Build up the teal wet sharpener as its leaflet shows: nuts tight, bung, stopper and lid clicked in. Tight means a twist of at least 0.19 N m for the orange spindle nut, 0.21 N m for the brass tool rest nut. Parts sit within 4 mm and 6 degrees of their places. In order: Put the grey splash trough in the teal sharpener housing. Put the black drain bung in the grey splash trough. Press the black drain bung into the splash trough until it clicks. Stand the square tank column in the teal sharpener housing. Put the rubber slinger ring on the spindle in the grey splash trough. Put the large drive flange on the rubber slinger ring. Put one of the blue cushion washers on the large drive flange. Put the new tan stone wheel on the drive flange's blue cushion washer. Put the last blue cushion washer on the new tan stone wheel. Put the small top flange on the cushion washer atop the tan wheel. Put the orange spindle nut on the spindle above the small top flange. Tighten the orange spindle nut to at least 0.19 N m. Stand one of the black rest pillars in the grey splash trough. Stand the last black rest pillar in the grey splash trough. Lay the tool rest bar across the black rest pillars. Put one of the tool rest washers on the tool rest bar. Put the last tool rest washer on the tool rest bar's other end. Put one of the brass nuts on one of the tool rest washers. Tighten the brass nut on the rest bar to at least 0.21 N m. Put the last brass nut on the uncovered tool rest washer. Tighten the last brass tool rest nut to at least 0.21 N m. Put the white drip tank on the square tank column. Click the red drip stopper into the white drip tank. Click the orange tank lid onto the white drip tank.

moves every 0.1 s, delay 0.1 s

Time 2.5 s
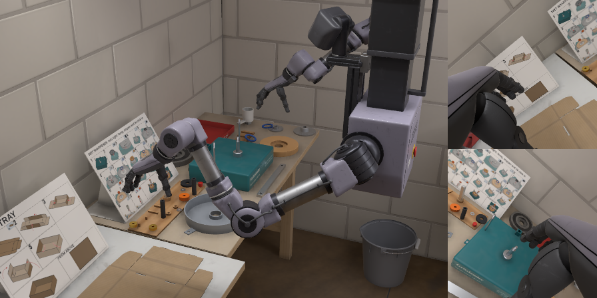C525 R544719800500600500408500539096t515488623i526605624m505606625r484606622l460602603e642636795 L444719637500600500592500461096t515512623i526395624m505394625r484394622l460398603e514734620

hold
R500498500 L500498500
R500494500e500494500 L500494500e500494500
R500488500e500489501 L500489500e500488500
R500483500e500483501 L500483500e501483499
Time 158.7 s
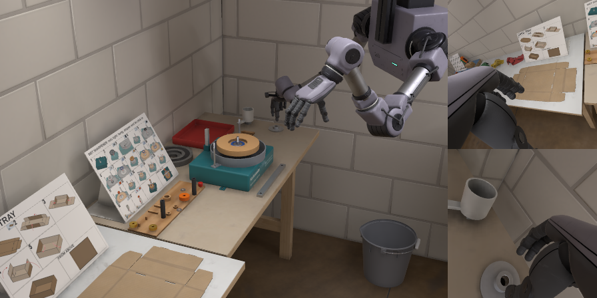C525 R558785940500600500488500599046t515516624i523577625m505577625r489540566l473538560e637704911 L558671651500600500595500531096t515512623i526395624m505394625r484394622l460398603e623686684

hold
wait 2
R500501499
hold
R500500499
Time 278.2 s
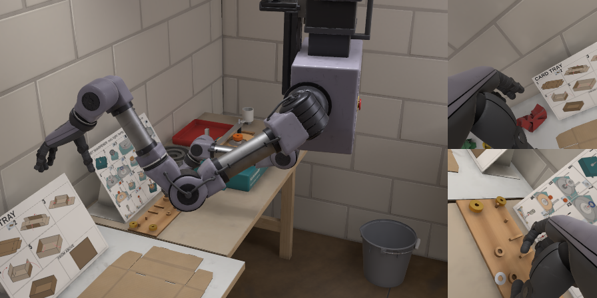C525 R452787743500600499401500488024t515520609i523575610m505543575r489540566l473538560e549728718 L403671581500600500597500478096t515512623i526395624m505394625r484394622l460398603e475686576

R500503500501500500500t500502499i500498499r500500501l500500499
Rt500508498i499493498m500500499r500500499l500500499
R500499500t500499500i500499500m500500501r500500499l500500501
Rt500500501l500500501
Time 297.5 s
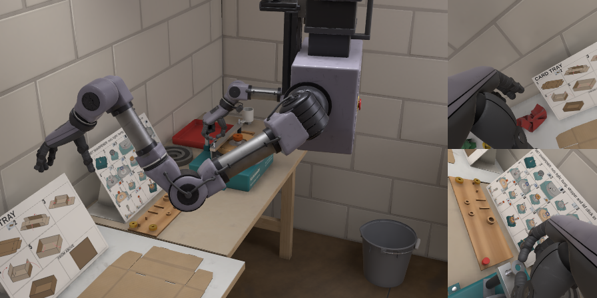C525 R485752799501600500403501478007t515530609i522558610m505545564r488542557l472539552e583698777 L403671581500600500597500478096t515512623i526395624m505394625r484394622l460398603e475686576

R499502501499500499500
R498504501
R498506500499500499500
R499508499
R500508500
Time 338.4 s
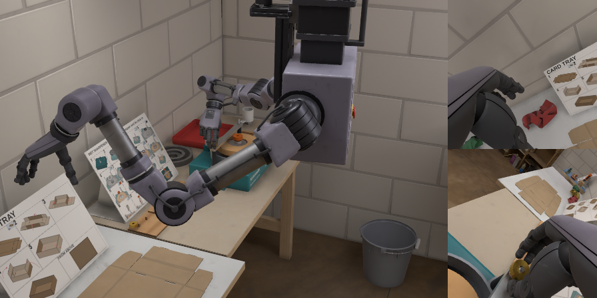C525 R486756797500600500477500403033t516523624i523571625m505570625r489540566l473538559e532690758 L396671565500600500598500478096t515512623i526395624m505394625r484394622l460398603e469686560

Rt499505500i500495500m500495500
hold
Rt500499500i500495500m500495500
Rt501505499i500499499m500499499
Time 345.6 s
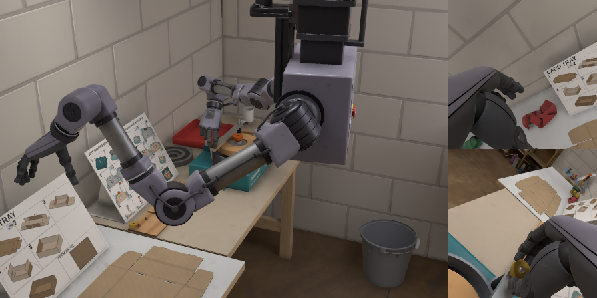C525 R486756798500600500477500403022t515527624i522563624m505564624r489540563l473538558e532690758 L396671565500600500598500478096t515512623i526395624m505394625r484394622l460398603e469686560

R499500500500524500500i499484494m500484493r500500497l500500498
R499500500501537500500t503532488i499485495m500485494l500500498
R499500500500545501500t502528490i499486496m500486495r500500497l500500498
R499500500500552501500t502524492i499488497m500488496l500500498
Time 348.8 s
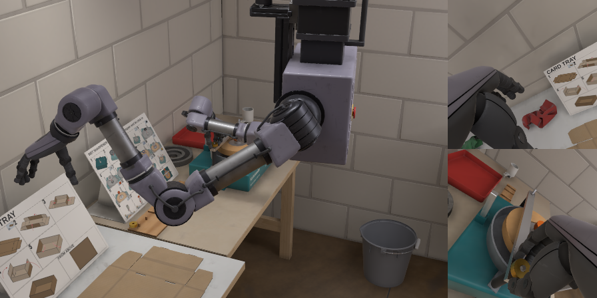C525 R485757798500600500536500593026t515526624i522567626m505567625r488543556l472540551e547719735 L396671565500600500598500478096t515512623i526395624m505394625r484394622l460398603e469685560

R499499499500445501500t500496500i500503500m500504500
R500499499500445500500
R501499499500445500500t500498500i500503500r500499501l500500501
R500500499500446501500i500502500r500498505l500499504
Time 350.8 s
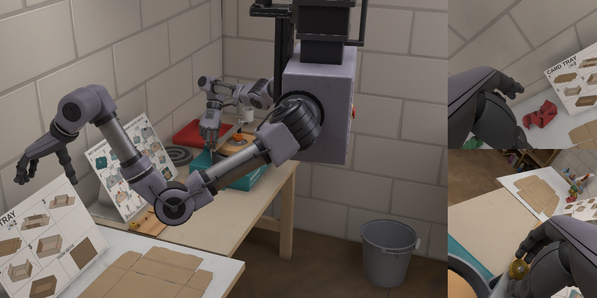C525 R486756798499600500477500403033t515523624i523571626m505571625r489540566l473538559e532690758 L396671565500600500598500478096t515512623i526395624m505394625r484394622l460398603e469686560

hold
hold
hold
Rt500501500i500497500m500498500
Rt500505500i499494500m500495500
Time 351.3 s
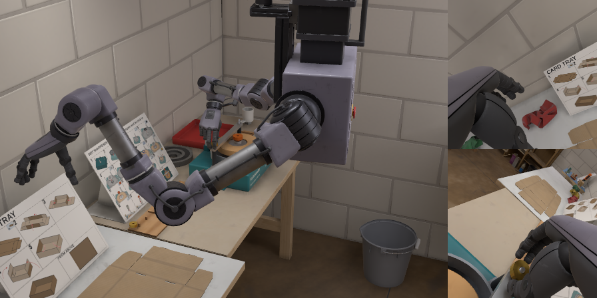C525 R486756797500600500477500403033t515523624i523570626m505571625r489540566l473538559e532690758 L396671565500600500598500478096t515512623i526395624m505394625r484394622l460398603e469686560

Ri499494500m500495500
Rt499500500i500495500m500495500
Rt500504499i500498499m500499499
Rt501514497i500494498m500495498r500500498l500500499
Rt502524493i499490496m500492496r500500497l500500497
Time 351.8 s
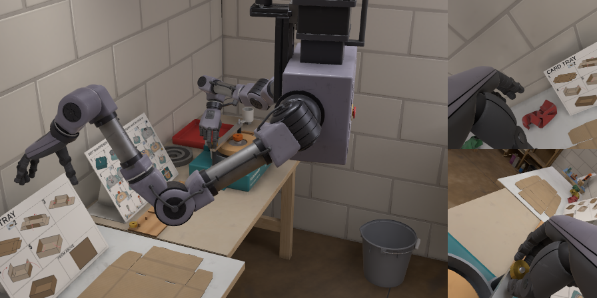C525 R486756797500600500477500403026t515524625i522564625m505566625r489540566l473538559e532690758 L396671565500600500598500478096t515512623i526395624m505394625r484394622l460398603e469686560

Rt503525492i499489496m500491496
R499500499500501500500t503526491i499488496m500490496r500500497
R499500500500515500500t504526491r500500497l500500498
R499500500500531500500l500500498
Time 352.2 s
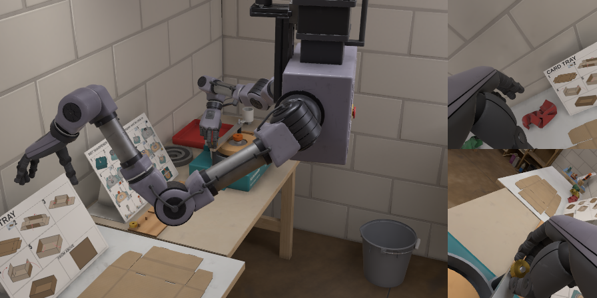C525 R486756798500600500474501403022t515527624i522563625m505564624r489540562l473538556e536692759 L396671565500600500598500478096t515512623i526395624m505394625r484394622l460398603e469685560

R500500499500542501500t502523492i499489496m500491496r500500497l500500498
R499500499500548501500t502521493i499489497m500491497l500501498
R499500499500552501500t502520494i499489497m500492497r500501497l500501498
R499500499499551501500t502519494i499490497l500501498
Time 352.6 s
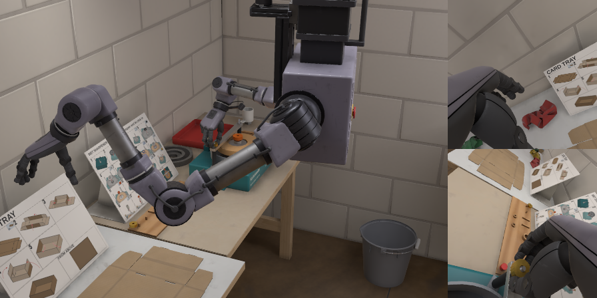C525 R486757797501600501422502437022t515528624i522564625m505565624r489540559l473538554e566695764 L396671565500600500598500478096t515512623i526395624m505394625r484394622l460398603e469685560

R499500499500549502500m500492497r500501498l500501498
R499500499500545502500t503518494i499491497m500493497r500501498
R498500499500544502500t503517495r500501499l500501499
R498500500500545501500m500492497r500501499
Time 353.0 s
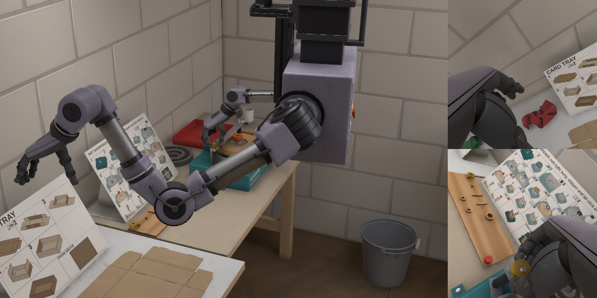C525 R485757797501600500400501501022t514528624i522564625m505565624r488542556l472540551e582693763 L396671565500600500598500478096t515512623i526395624m505394625r484394622l460398603e469685560

R498500500501548501500t503520494i499490497m500491497
R498500500501550501500t504522493m500490496
R498500501501553501500
R499500501501553500500
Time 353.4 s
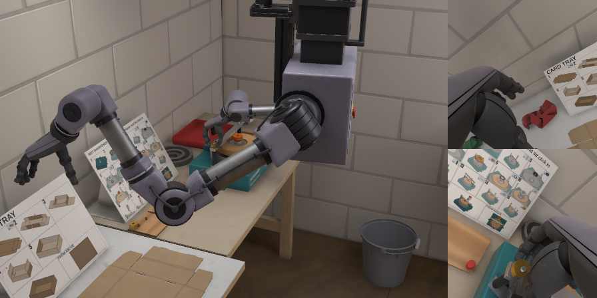C525 R485757797500600499424500565021t515528624i522563625m505566624r488543556l472540551e580707752 L396671565500600500598500478096t515512623i526395624m505394625r484394622l460398603e469686560

R499500502501555499500
R500500502501554499500
R500500502500555499500t502520494i499490497
R501500501500555499500
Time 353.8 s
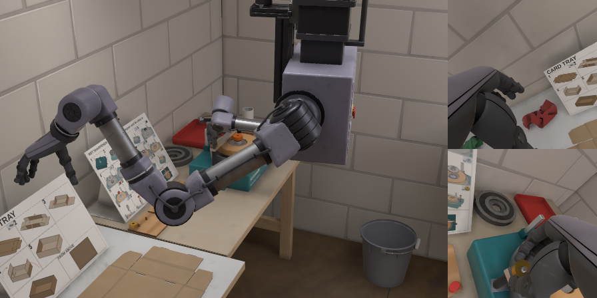C525 R484757798498600499493500600021t516529624i522563625m505566624r488543556l472540551e558719738 L396671565500600500598500478096t515512623i526395624m505394625r484394622l460398603e469686560

R501500501500555498500
R502500500500547498500
R502499499501526498500t503518494i499492497
hold
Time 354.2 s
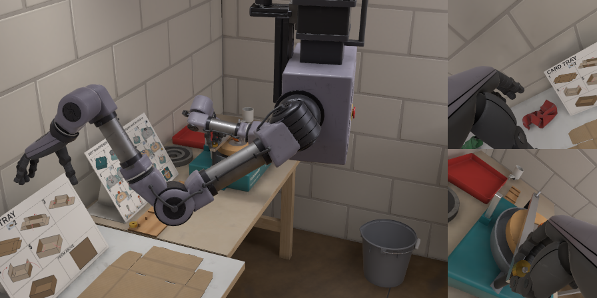C525 R484756799498600500559501580021t514529624i522563625m505567625r488543556l472540551e539717734 L396671565500600500598500478096t515512623i526395624m505394625r484394622l460398603e469686560

hold
R502500498
Rt502511497i500495498m500493497
R501500499499501499500t500502500i500499500m500499500
R500500500t500499500i500501500m500501500
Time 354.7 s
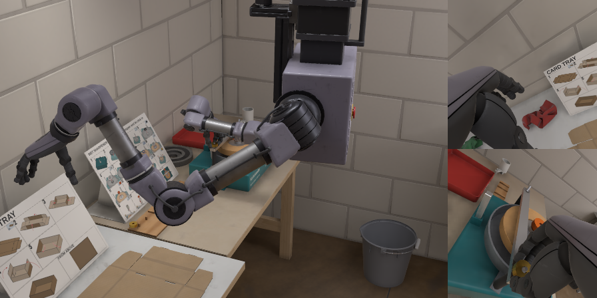C525 R484756799499600500561500579022t514528624i522564625m505568625r488543556l472540551e538716734 L396671565500600500598500478096t515512623i526395624m505394625r484394622l460398603e469685560

R501500499
R502500498500493499500t501500500i500501500m500501500
R502500498500476500500t500499500i500501500
R501501498500469500500t500496500i500503500m500504500
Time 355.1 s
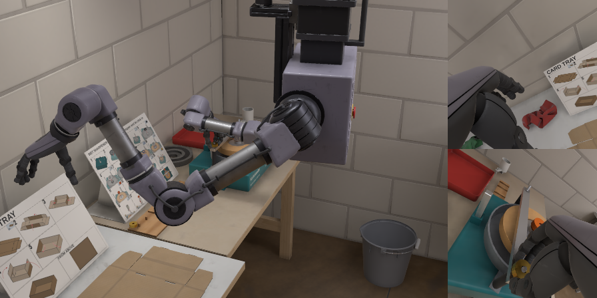C525 R484756798500600500555500583026t514527624i522566625m505569625r488543556l472540551e543718734 L396671565500600500598500478096t515512623i526395624m505394625r484394622l460398603e469686560

R501500499500479500500t500495500i500504500
Rm500502500
Ri500502500m500499500r500500501l500500501
Ri500502500m500499500r500499505l500499504
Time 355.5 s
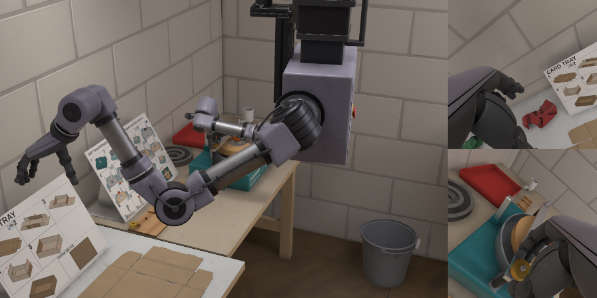C525 R485756798500600500533500595034t514522624i523570625m505572625r488543556l472540551e548719735 L396671565500600500598500478096t515512623i526395624m505394625r484394622l460398603e469685560

Rr500497506l501498505
Rt501500500r500497507l501498506
Rt501503500i500498500m500498500r500499506l500499505
R501500501t501505500i500496500m500495500
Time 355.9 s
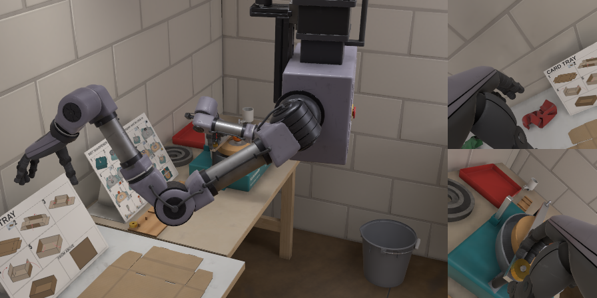C525 R485756798500600500533500594035t515522624i523571625m505571625r489540563l473538557e548719735 L396671565500600500598500478096t515512623i526395624m505394625r484394622l460398603e469686560

R501500502
R501500502t500504500i500496500m500495500r500500501
Rt500499500i500496500m500495500
Ri500496500m500495500
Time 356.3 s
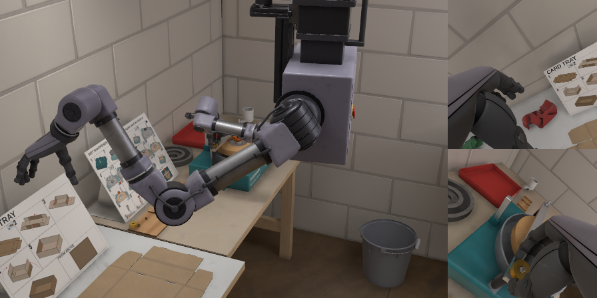C525 R485756798500600500533500594026t515525624i522567625m505566625r489540566l473538559e549719735 L396671565500600500598500478096t515512623i526395624m505394625r484394622l460398603e469686560

R500500500500504500500i500496500m500501500
R500500500500514500500i500496500
R500500500500523500500t500504500i500499500m500497499
R500500500500527500500t501517496i499493498m500490497r500500498l500500498
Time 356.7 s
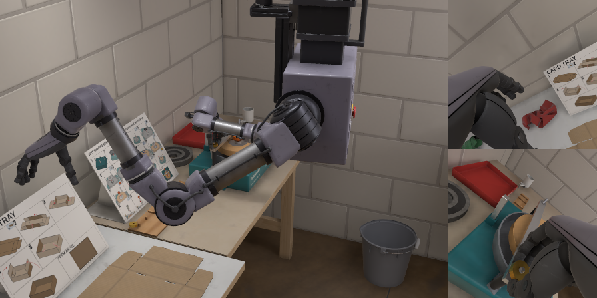C525 R485756799499600500545500589027t515523624i522564626m505566625r489540566l473538559e543718735 L396671565500600500598500478096t515512623i526395624m505394625r484394622l460398603e469686560

R501500500500527499500t502521495i499491497m500488496r500500497
R501500500500527499500t502520494i499491497l500500497
R501500500500527500500t504524492i499490496m500487495r500500497
R501500500500527500500t506528491i499488496m500486494r500500497l500500498
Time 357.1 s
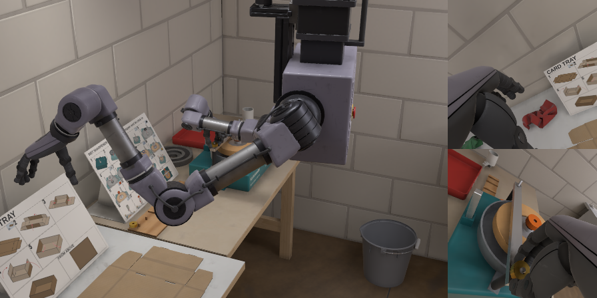C525 R485756799500600500577500564022t512526624i522562625m505564625r489540563l473538557e532713735 L396671565500600500598500478096t515512623i526395624m505394625r484394622l460398603e469686560

R501500499500523499500t508531489i499487495m500484493l500500498
R501500499500514500500t509534486i499486494m500482491r500500497l500500498
Rt511536485i499485494m500481491l500501498
R501500499r500501497l500501498
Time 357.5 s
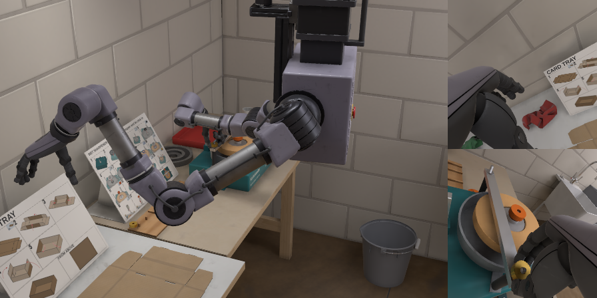C525 R485756799499600501591500542021t510526624i522561624m505564625r489540560l473538554e526709736 L396671565500600500598500478096t515512623i526395624m505394625r484394622l460398603e469686560

Rl500501498
Rt507522493i499491497m500488495r500500499l500500499
R500500500t501504499i500498499m500498499r500499501l500499501
Rt500499500i500501500m500501500
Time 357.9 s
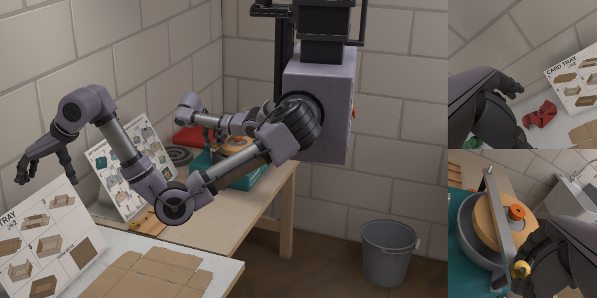C525 R485756799500600501591500542022t511526624i522562625m505564625r488540558l473539553e526709736 L396671565500600500598500478096t515512623i526395624m505394625r484394622l460398603e469685560

hold
Rt501500500i500501500
Rt501500500i500501500m500501500
Rt501497500i500504500m500504500
Rt503495500i501508500m500508499r500500503l500500502
Rt503496500i501508500m500506499r500500505l500500504
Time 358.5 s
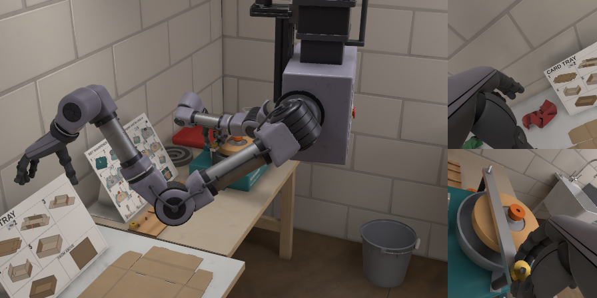C525 R485756799500600501591500542029t511523624i522566625m505568626r489540559l473538554e526708736 L396671565500600500598500478096t515512623i526395624m505394625r484394622l460398603e469686560

Rt503499500i500505500m500503500r500500505l500500504
Rt502501500r500500504l500500503
Rt501502500r500500503l500500502
R500500499500493500500
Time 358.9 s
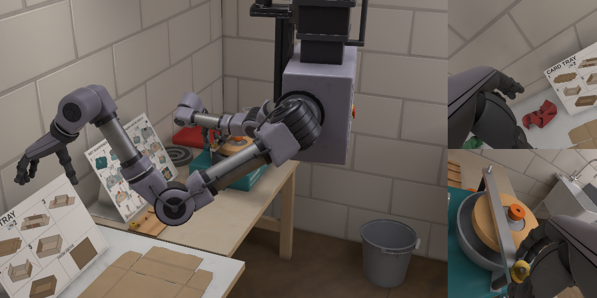C525 R485756799499600500591500542037t514521624i523572625m505572625r489540564l473538558e526708736 L396671565500600500598500478096t515512623i526395624m505394625r484394622l460398603e469686560

R500500499500475500500
R500501499500459500500i500500501
R500501499500453499500
R500499500500460500500
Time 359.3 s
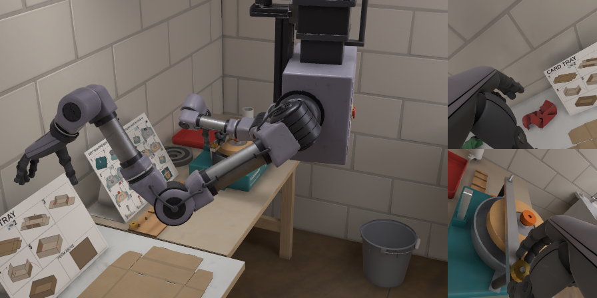C525 R485757798500600500566500575036t515522624i523572625m505572625r489540566l473538559e539717734 L396671565500600500598500478096t515512623i526395624m505394625r484394622l460398603e469685560

R500499500500478500500
hold
R498500500500499501500
hold
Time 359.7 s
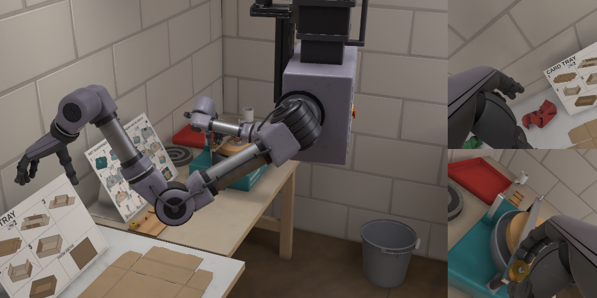C525 R485756798500600500542500591036t515522624i523572626m505572625r489540566l473538559e545718735 L396671565500600500598500478096t515512623i526395624m505394625r484394622l460398603e469685560

hold
hold
Rt500502501i500496500m500497500
Rt500504501i499494500m500495500
Rt500505500i499493500m500495500
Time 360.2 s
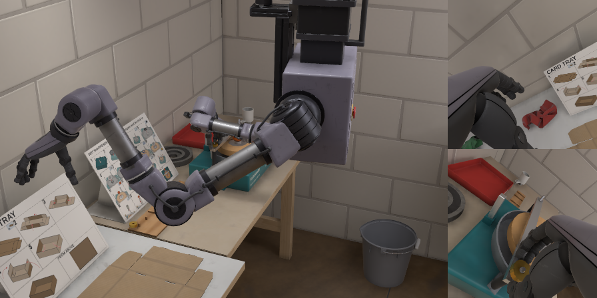C525 R485756798500600500542500591033t515522625i523570626m505571625r489540566l473538559e546718735 L396671565500600500598500478096t515512623i526395624m505394625r484394622l460398603e469686560

Rt500506500i499493500m500495500
Rt500502500i499493500m500495500
Rm500495500
Rt501506499i500495499m500498500
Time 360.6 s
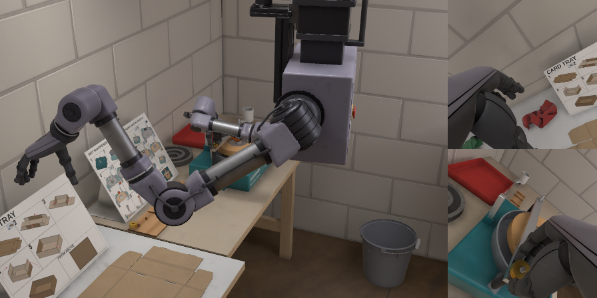C525 R485756799500600500542500591025t514525625i522564626m505565626r489540566l473538559e546718735 L396671565500600500598500478096t515512623i526395624m505394625r484394622l460398603e469686560

Rt502522494i499490496m500493497r500501498l500500499
Rt504535487i499483493m500487493r500500497l500500497
Rt505541482i498479491m500483491
Rt505539483r500500497
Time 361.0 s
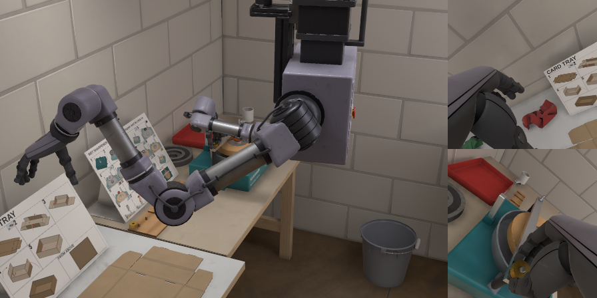C525 R485757798500600500542500591021t514527625i522562626m505564625r489540563l473538556e546718735 L396671565500600500598500478096t515512623i526395624m505394625r484394622l460398603e469686560

Rm500483492r500500497l500500498
Rl500500498
Rr500500497l500500498
R501500500500504500500l500501498
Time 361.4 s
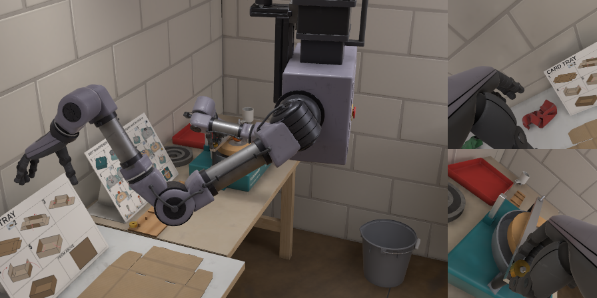C525 R485757798500600500543500590021t514527625i522562626m505564625r489540559l473538554e546718735 L396671565500600500598500478096t515512623i526395624m505394625r484394622l460398603e469686560

R501500500500513500500
R501500500500520500500r500501498l500501498
R501500500500523499500
R502500500500524499500t509539483r500501498l500501498
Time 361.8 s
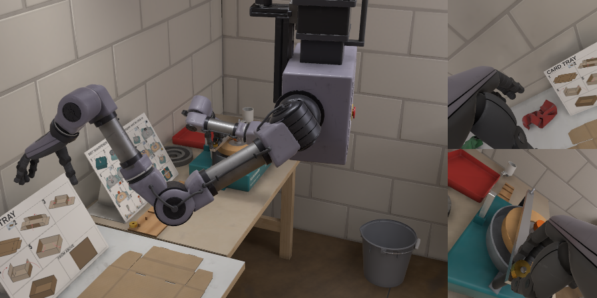C525 R485757799499600500563500578021t509528624i522562625m505565625r488541557l473539552e538716734 L396671565500600500598500478096t515512623i526395624m505394625r484394622l460398603e469686560

R503500500500524499500
R503500499500525500500t514539483m500481491r500501499l500501499
R503500499499525500500
R503500499499521499500
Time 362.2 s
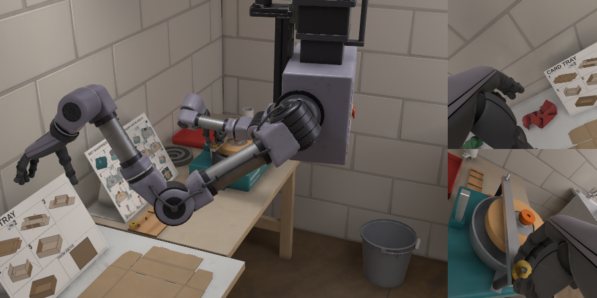C525 R485756799499600501585501552020t512528624i522560625m505565625r488542556l472540551e529711736 L396671565500600500598500478096t515512623i526395624m505394625r484394622l460398603e469686560

R503500497499513499500
Rt504537483r500501500
Rt499533484i499483493m500480491
Rt495516491m500483492
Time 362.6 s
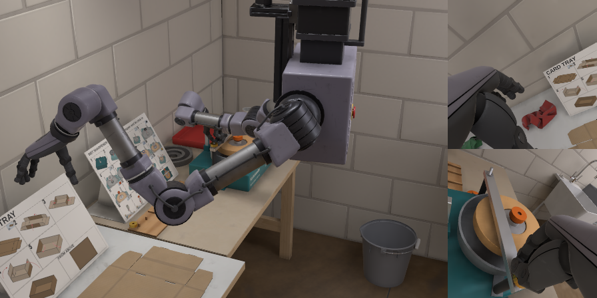C525 R486756801499600501591500542000t525549618i521554623m505560624r488543556l472540551e526708737 L396671566500600500597500478096t515512623i526395624m505394625r484394622l460398603e469686561

R500501494t495514493i499487495m500485493
R500501498t493501499i500497498m500494496r500499503l500499503
Rt491482505i501510501m500506500r500497507l501498506
R499501494t492473506i501514501m500512501r500498506l500499506
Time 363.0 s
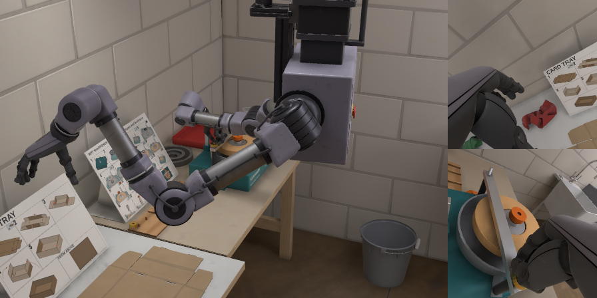C525 R486756801500600501591500542000t525549618i521558624m505560623r488542559l473539554e526708737 L396671565500600500598500478096t515512623i526395624m505394625r484394622l460398603e469685560

R498501490499494500500t491470507i501514501m500513502r500499506l500499505
R498503489499478500500t489467506m500508501r500500504l500499504
R498506489499465500500t488467505
R502506494500460499500t488478500
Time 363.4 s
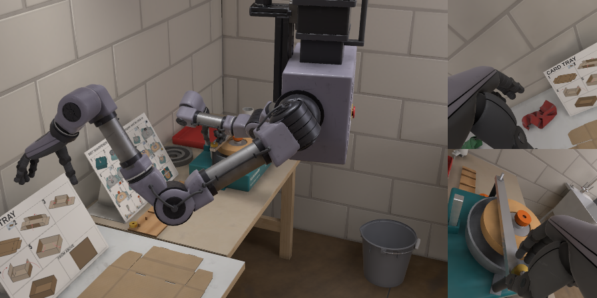C525 R485757798500600500571500571043t514513625i523571625m505572625r489540565l473537560e533714735 L396671565500600500598499478096t515512623i526395624m505394625r484394622l460398603e469686560

R500500501500465500500t498500500
R499499501500481500500t502510500
Rt504512500
hold
